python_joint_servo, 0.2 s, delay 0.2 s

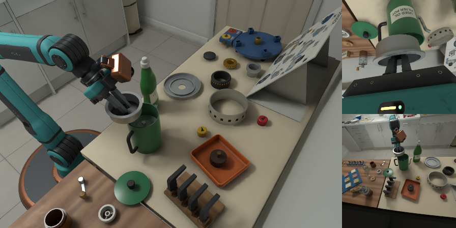R joints 6 -25 107 1 57 -1, 533 -45 205, 65 -5 -76, 8 100 0, 13. Base. Camera 863 -502 765, -24 62 -74, 95 31 -5
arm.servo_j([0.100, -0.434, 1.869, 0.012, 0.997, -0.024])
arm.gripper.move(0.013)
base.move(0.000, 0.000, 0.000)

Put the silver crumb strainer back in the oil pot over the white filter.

arm.servo_j([0.038, -0.370, 1.849, -0.004, 0.945, 0.007])
arm.gripper.move(0.009)
